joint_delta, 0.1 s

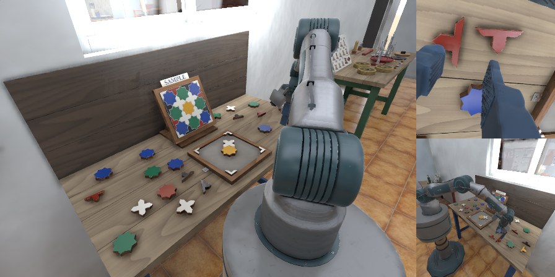R joints 42 64 60 8 68 -63, 551 -417 70, -7 24 -97, -29 92 25, 46. Torso joints 245. Base. Camera -172 272 611, 78 -31 -55, -40 -92 -4

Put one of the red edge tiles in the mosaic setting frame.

R513532447488521465500 B500500500
